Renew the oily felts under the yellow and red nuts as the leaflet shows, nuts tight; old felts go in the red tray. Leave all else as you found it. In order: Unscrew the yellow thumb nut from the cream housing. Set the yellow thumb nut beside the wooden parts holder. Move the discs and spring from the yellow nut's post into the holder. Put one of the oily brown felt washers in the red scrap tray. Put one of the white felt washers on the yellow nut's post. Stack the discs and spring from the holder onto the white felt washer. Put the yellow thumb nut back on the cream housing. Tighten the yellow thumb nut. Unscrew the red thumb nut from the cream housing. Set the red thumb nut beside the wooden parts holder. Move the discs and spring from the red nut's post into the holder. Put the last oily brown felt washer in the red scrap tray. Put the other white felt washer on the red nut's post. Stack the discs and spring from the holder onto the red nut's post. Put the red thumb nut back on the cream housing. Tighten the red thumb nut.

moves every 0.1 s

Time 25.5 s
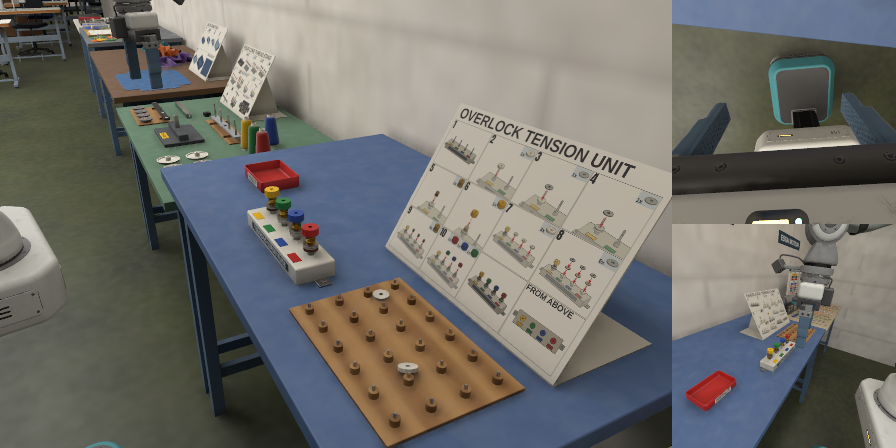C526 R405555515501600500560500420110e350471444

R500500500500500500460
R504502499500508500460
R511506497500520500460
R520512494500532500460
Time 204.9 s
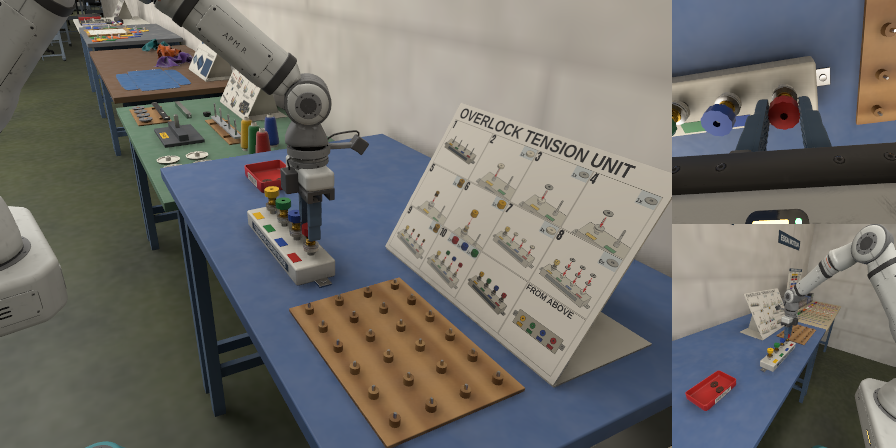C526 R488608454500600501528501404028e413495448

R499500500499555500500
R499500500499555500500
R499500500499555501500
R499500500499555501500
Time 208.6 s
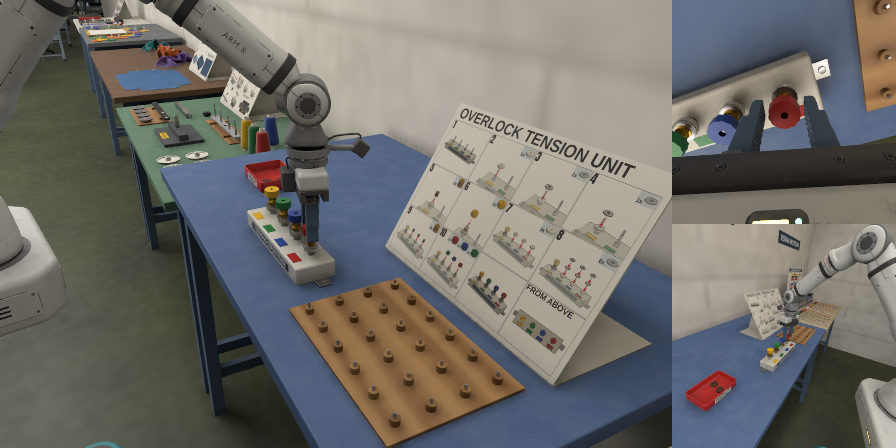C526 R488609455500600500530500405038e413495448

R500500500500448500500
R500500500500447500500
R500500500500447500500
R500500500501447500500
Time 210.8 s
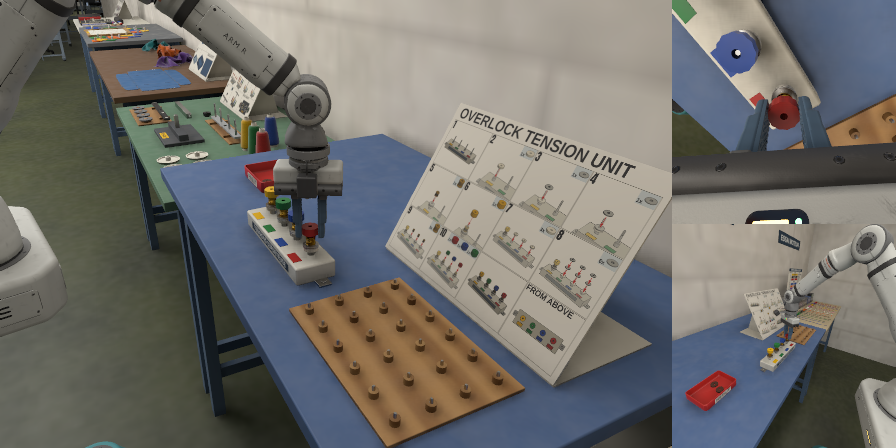C526 R488609454500600500599500486028e413495448

R500499500499555500500
R500499500499555500500
R499499500499555500500
R499499500499555500500
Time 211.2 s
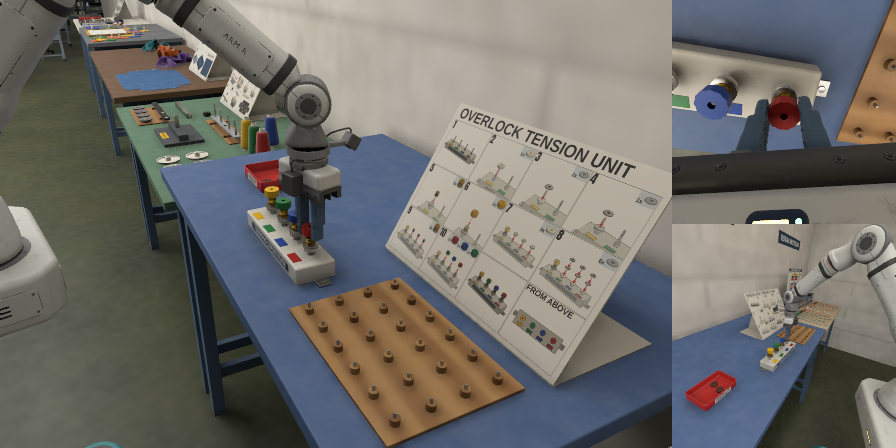C526 R488609454500600500557500417028e413495448

R499499500499555500500
R499499500499556500500
R499499500499556500500
R499499500499555500500
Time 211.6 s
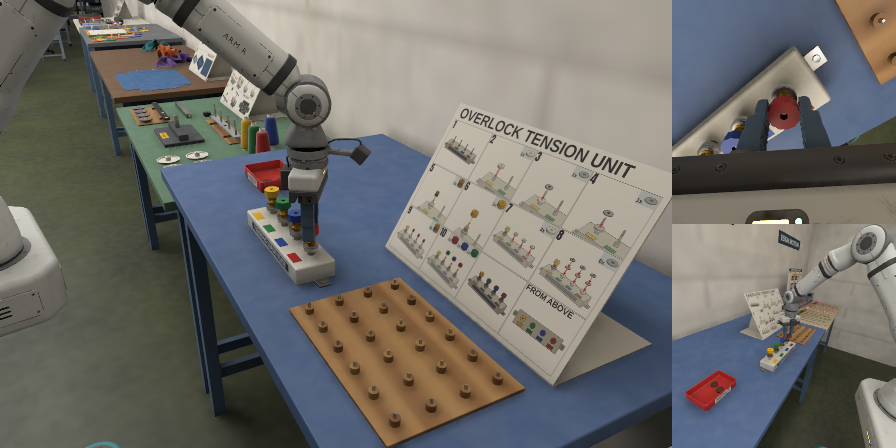C526 R488609454500600500487500401028e413495448

R499499500499555500500
R499499500499555500500
R499499500499555500500
R499499500499555501500
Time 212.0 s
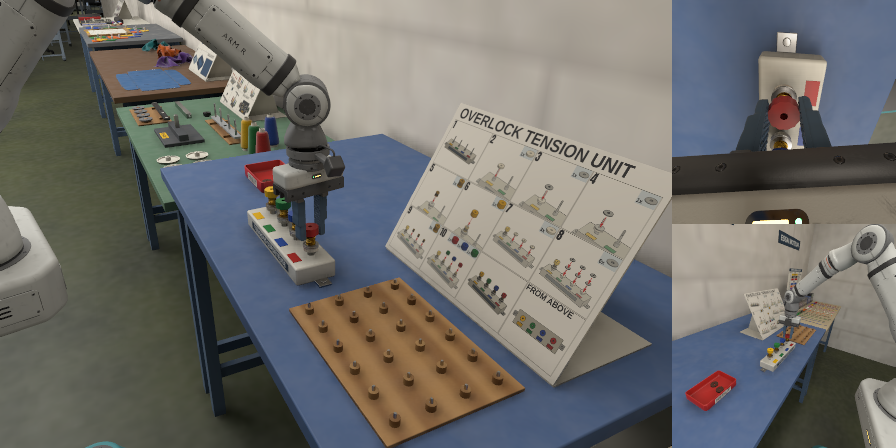C526 R488609454500600500413501452028e413495448

R499499500499555501500
R499499500499555501500
R499499500499555501500
R500499500499555501500
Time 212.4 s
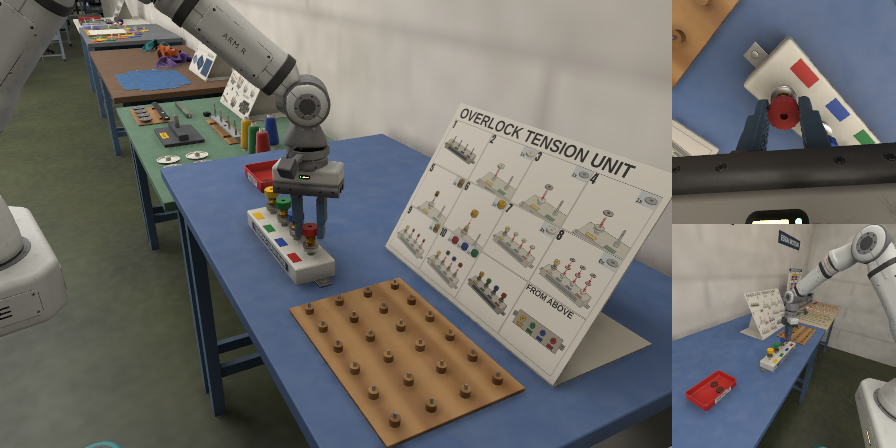C526 R488609454500600500405500532028e413495448

R500499500499556501500
R500499500500556500500
R500499500500551500500
R500499500500532500500
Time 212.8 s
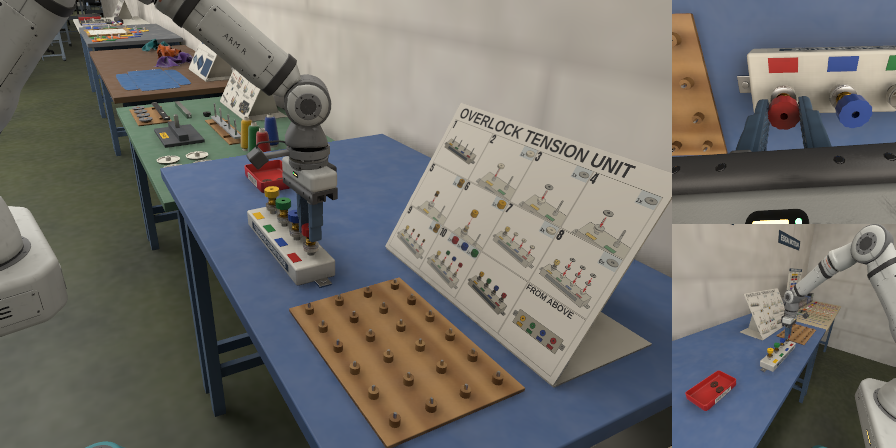C526 R488609454500600500458500591028e413495448

R500499500500512500500
hold
hold
R500499500500499500515
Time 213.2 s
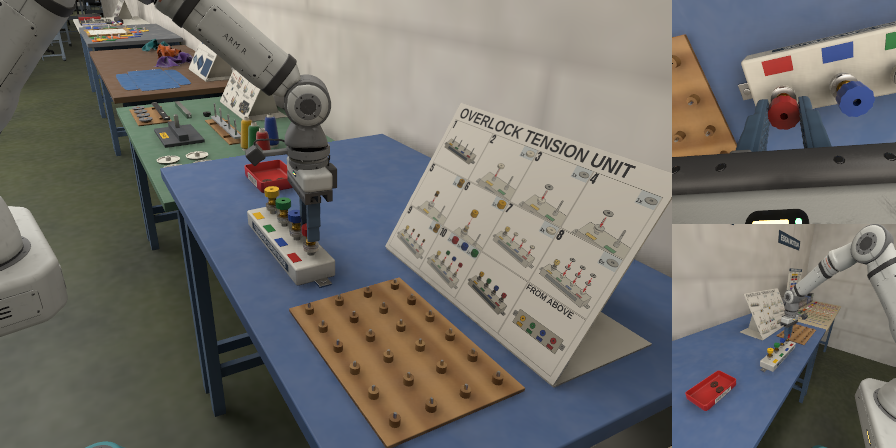C526 R488609454500600500467500595028e413495448

R500499500500496500510
R500500500500478500500
R499500500500458500500
R499500500500449500500
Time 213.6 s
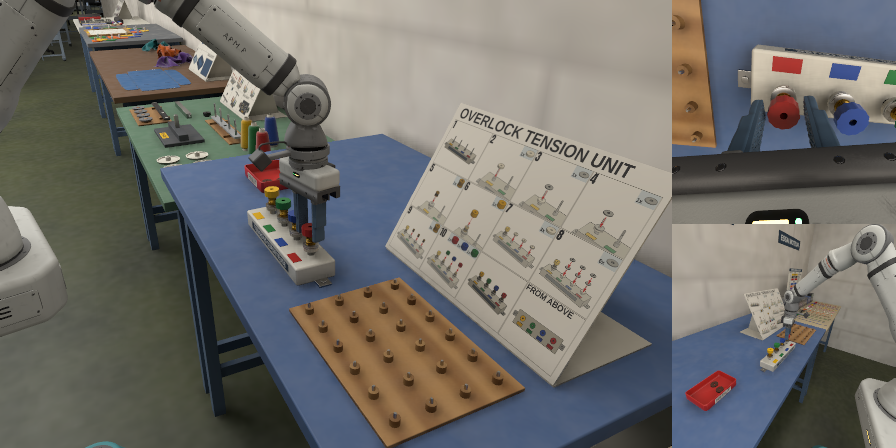C526 R488609454500600500431500573038e413495448

R500500500501448500500
R500500500501447501500
R500500500500447501500
R500500500500447500500
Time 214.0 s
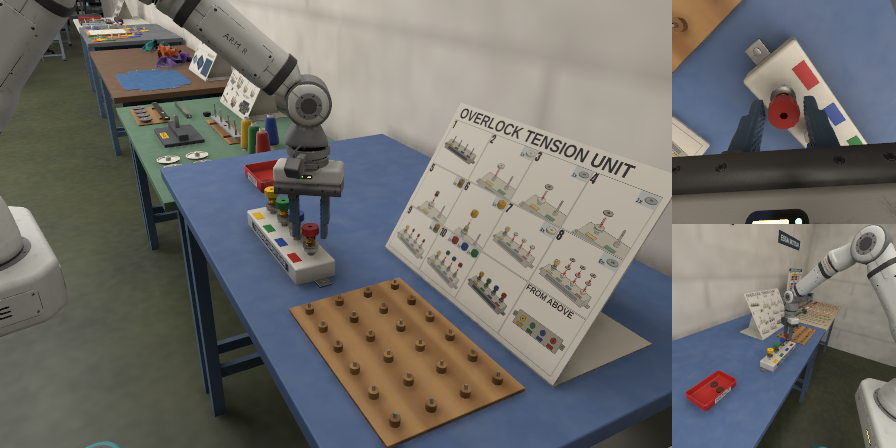C526 R488609455500600500400500502038e413495448

R500500500501447500500
R500499499501448500500
R500499500501448500500
R499500500500447500500
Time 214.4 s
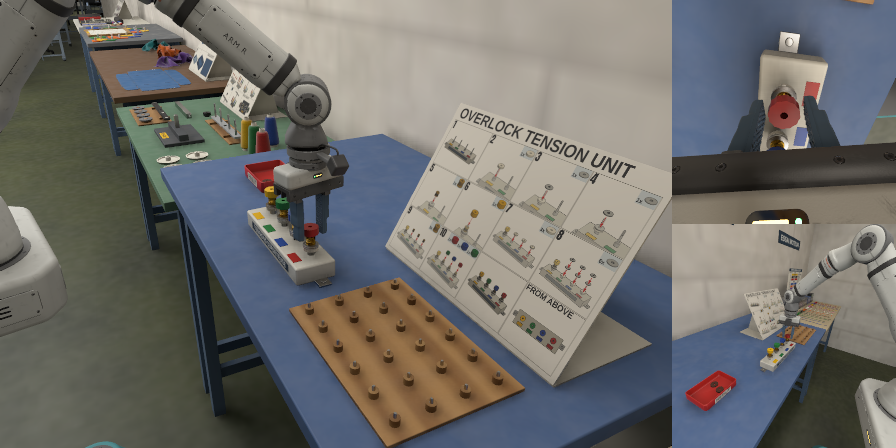C526 R488609454500600500428500430038e413495448

R500500500500447500500
R500500500500447500500
R500500500501447500500
R500500500501448500500
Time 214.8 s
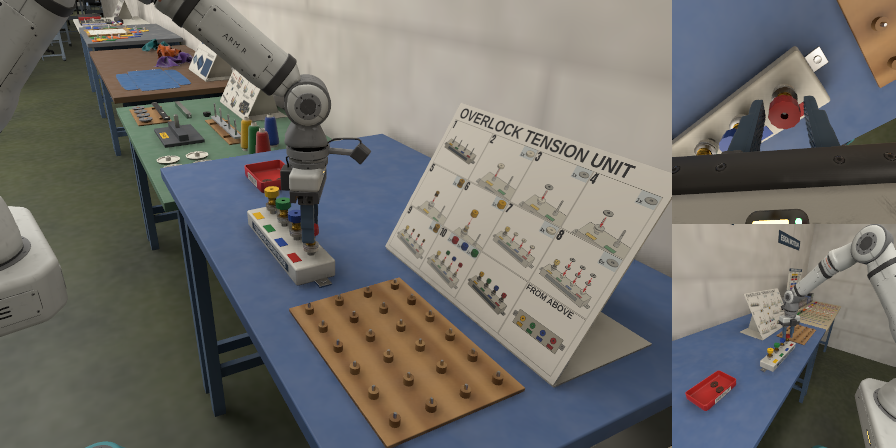C526 R488609455500600500490500400038e413495448

R500500500500448500500
R500500500500447500500
R499499500500447500500
R500499499500447500500
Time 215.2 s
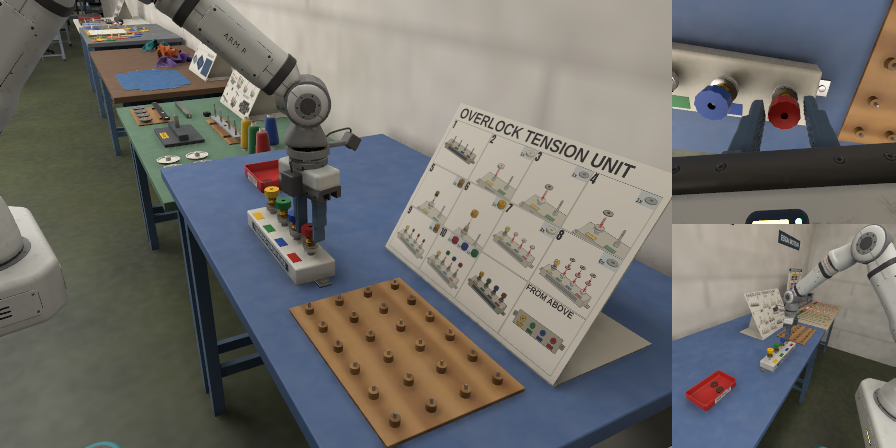C526 R488609454500600500571500430038e413495448

R500500500500447500500
R500500500501448500500
R500500500501449500500
R500500500500458500500
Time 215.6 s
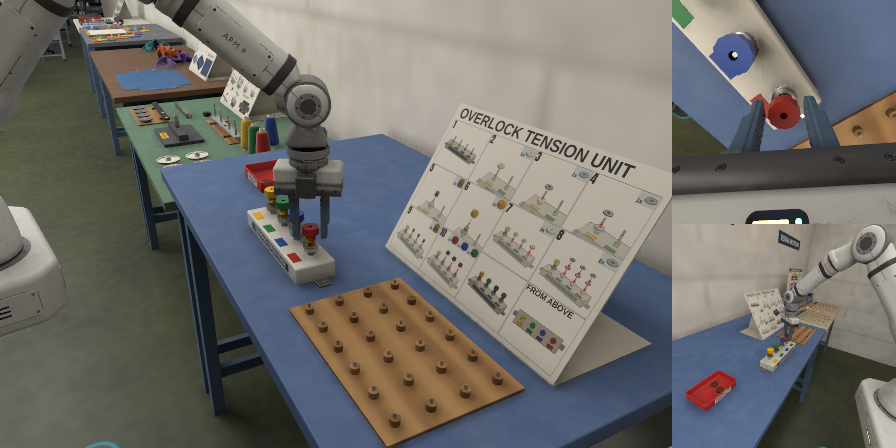C526 R488609454500600500600500499038e413495448

R500500500500470500500
R500500500500484500500
hold
hold
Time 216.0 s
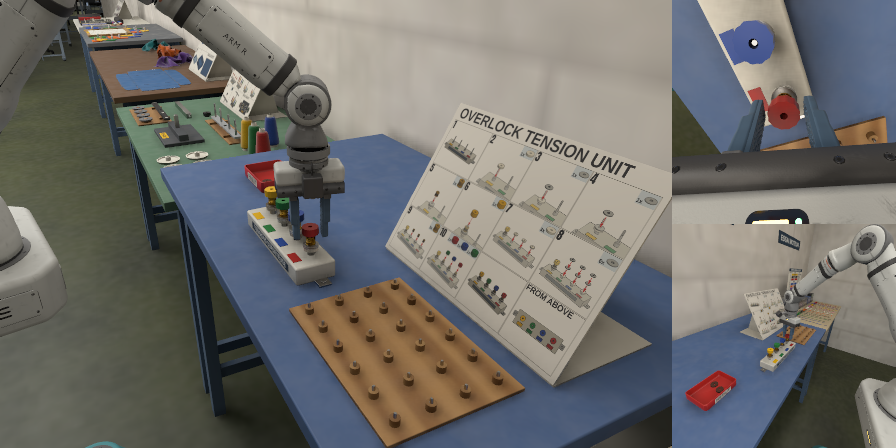C526 R488609454500600500598500520038e413495448

R500499500500500500478
hold
hold
hold
hold
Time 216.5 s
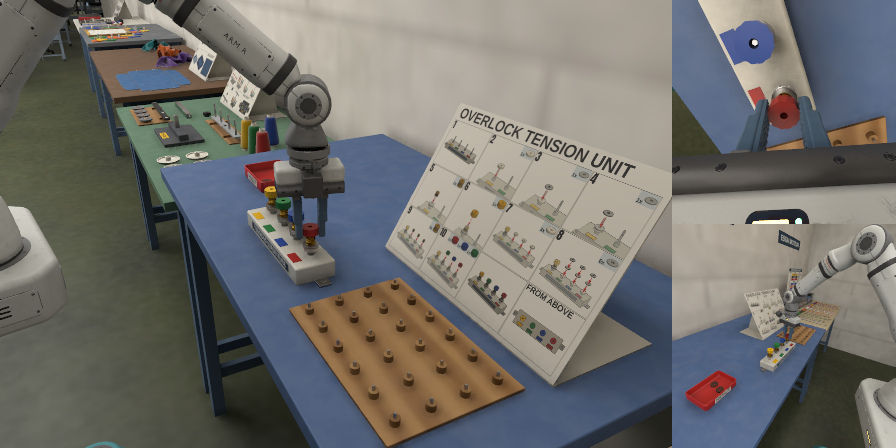C526 R488609454500600500598500520028e413495448

hold
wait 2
R500500500500504500500
R500500500500522500500
R500500500500542500500
